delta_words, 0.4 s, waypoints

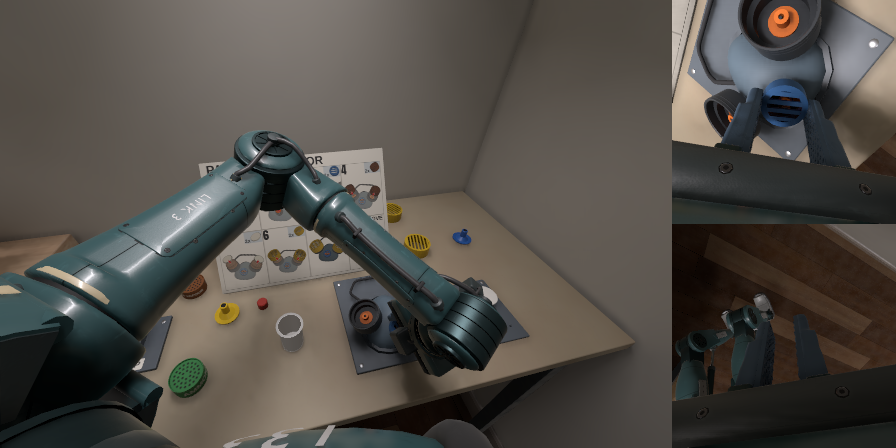R 472 348 -3, 1 100 -2, 80 -2 -60, 19. L 119 442 249, -10 87 49, 44 48 -76, 38. Base. Head 23 38. Camera 1352, 0 62 78, 100 0 0

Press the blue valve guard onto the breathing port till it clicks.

R right 0 L left 1 down 3 away 2 open 12 B500500500
